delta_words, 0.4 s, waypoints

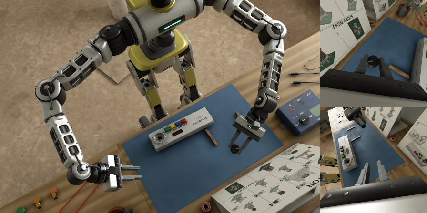R -165 947 230, 75 64 14, 19 0 -98, 22. L 206 1043 343, -51 60 -61, -77 0 64, 32. Base. Camera 1958, -8 89 46, 100 9 0

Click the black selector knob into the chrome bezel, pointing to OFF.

R right 0 L left 82 up 33 away 17 cw 14 close 32 B500500500
